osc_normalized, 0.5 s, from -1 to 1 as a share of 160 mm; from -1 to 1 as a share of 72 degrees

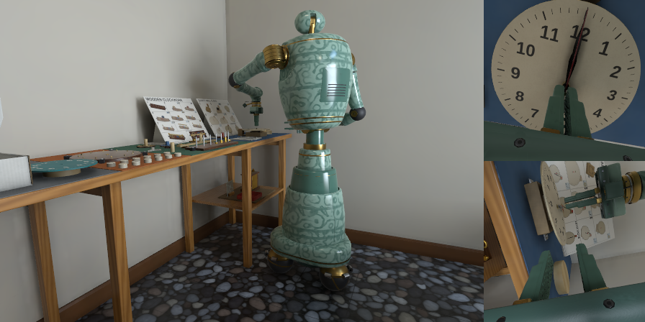R 394 -70 875, 68 74 -6, 5 4 100, 30. L 505 103 886, -1 0 -100, 58 -82 0, 4. Base. Camera -1364 1101 983, 89 -42 -17, -43 -90 -2

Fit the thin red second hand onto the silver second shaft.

[0.000, 0.000, 0.000, 0.000, 0.000, 0.000, 0.45, 0.003, -0.003, -0.015, 0.001, 0.001, 0.006, 1.00, 0.000, 0.000, 0.000]
